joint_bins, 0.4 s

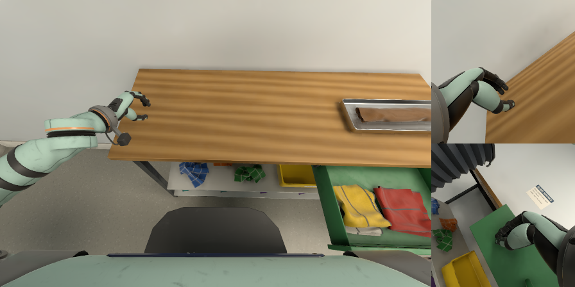R joints 5 79 -120 92 24 132 -82, 57 -431 764, 65 13 -75, 64 42 64, 0, tips 12 36 104, 18 44 105, 3 43 105. L joints 14 64 -19 138 37 -61 79, 447 210 960, 39 -30 -87, -90 9 -43, 23, tips 13 -21 104, 18 -57 105, 4 -57 105. Torso joints 248. Base. Head 0 55. Camera 123 -1 1355, 47 0 -88, 0 -100 0

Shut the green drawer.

141 132 124 134 139 117 138 0 128 128 128 128 128 128 128 128 128 128 128 128 128 128 128 128 74 128 128 128 128 128 128 128 128 128 128 128 128 128 128 128
